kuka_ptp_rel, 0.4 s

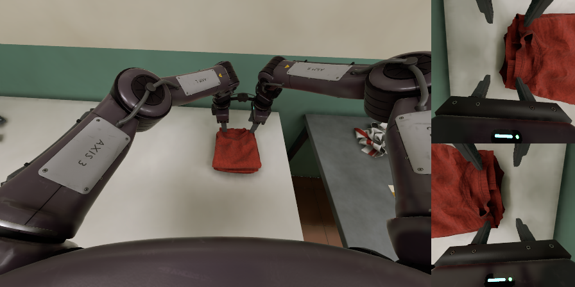R joints 99 20 -125 63 -56 23 51, 628 -165 80, 7 12 -99, 100 -5 6, 56. L joints 93 -14 -132 36 -54 37 60, 634 -43 81, 6 -13 -99, -100 5 -7, 56. Torso joints 736. Base. Head 0 54. Camera 131 -2 637, 58 0 -82, 0 -100 0

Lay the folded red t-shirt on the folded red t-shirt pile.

L: PTP_REL {A1 0.30, A2 0.68, A3 0.66, A4 1.19, A5 -0.13, A6 -0.79, A7 0.05}
